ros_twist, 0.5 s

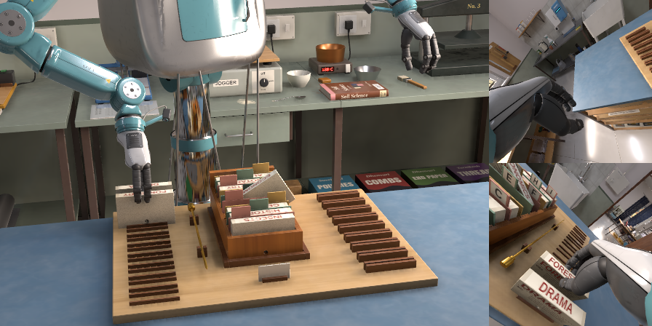R 268 -320 91, 0 1 -100, 88 -48 0, 14, tips 15 33 124, 22 61 125, 3 61 125. L 423 401 281, 0 0 -100, -100 0 0, 29, tips 15 -25 124, 21 -69 125, 4 -69 125. Base. Camera 1504 -1012 690, -73 58 -36, 63 78 -3

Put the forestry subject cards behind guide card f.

right_twist: {linear: {x: 0.007, y: 0.011, z: 0.143}, angular: {x: 0.00, y: 0.00, z: 0.00}}
right_gripper: {position: 0.000}
right_thumb: {thumb_x: 0.000, thumb_y: 0.000, thumb_z: 0.000}
right_index: {index_x: 0.000, index_y: 0.000, index_z: 0.000}
right_middle: {middle_x: 0.000, middle_y: 0.000, middle_z: 0.000}
left_twist: {linear: {x: 0.000, y: 0.000, z: 0.000}, angular: {x: 0.00, y: 0.00, z: 0.00}}
left_gripper: {position: 0.029}
left_thumb: {thumb_x: 0.000, thumb_y: 0.000, thumb_z: 0.000}
left_index: {index_x: 0.000, index_y: 0.000, index_z: 0.000}
left_middle: {middle_x: 0.000, middle_y: 0.000, middle_z: 0.000}
cmd_vel: {linear: {x: 0.000, y: 0.000}, angular: {z: 0.000}}
